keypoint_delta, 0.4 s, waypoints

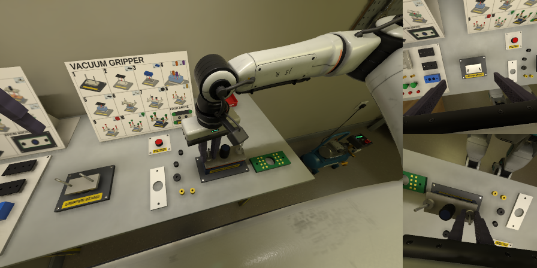R 22 376 214, 0 100 0, -94 0 -35, 23. L -401 202 164, 0 100 0, 97 0 24, 128. Base. Head -14 51. Camera 1285, 0 78 63, 100 0 0

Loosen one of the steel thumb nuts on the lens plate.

R500499500467500504534500496 L500500500 B500500500 E500499
